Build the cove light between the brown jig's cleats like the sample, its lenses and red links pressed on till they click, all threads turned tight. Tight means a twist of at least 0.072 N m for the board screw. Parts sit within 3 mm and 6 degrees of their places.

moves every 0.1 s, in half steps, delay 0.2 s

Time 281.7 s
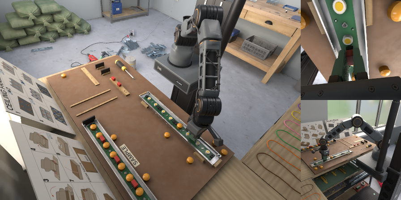C545 R558662358501600500423501436013e558563427

hold
hold
R500514500
R500504500502500500510
R500500500500500500508
R500500500500500500500
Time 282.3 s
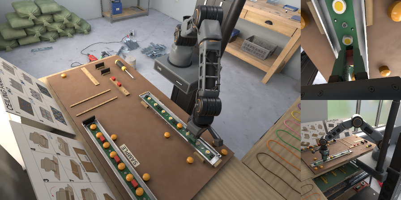C545 R558662358500600501423501436013e558563427

hold
hold
hold
R500498502
R500488500
R496476504500500500503
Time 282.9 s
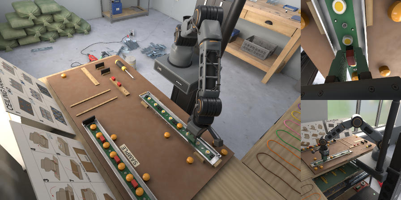C545 R558662358500600501423501436021e558563427

R478470518
R458472538
R435476558
R417480573
R410486582
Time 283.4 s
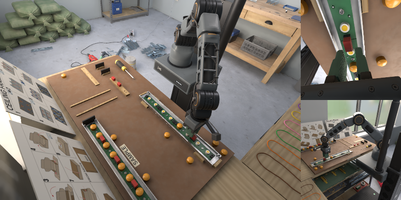C545 R555657361500600501423501436021e556557431

R408488584
R408490582
R408494582
R408496582
R408496582
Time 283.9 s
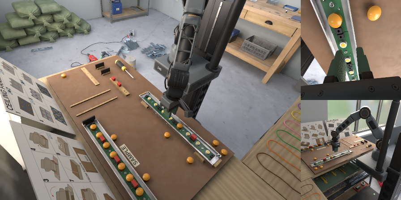C545 R530652384501600501423501436024e545546445

R406498582
R406502582
R406504584
R408504582
R408506582
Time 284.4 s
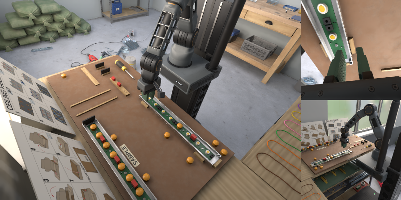C545 R505651407501600501423501436024e536541457

R406508582
R406512582
R411516580
R424520568
R443522549
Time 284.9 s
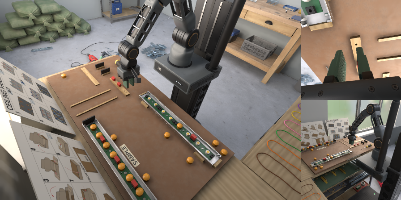C545 R481653430502600500423501436024e526541465

R470516525
R489506507
R498500500500498502500
hold
hold
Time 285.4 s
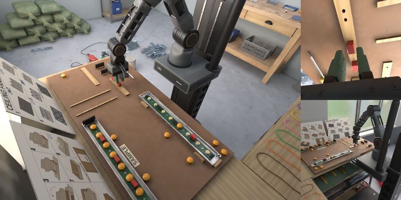C545 R469657441501600501423501436024e518545468

R500518500
R500534500500502500500
R500532500
R500520500
R500510500
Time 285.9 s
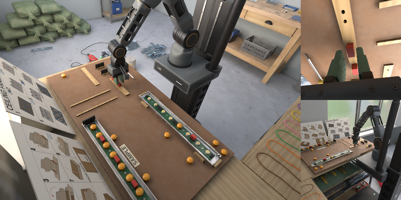C545 R469660441501600500423501436024e516546467

hold
hold
R500498500500500500476
hold
hold
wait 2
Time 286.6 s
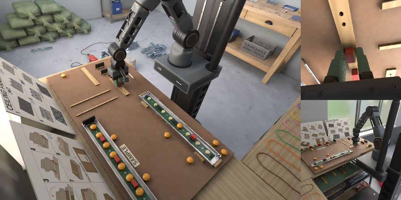C545 R468664441501600500423501436024e514548466

hold
hold
hold
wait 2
R500490500
R504478498
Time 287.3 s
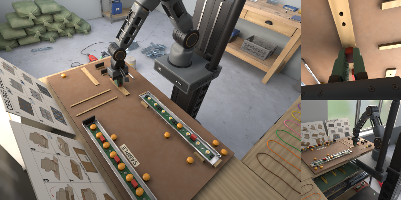C545 R468664441501600500423501436013e514548466

R520470484
R541468466
R565470446
R584472431
R593478424
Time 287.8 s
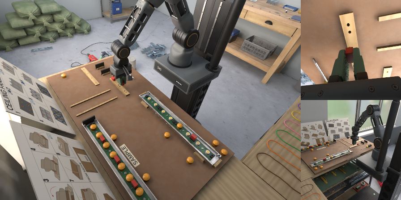C545 R475657436500600501423501436013e520544467

R593482422
R593486422
R595490422
R595494422
R593496422
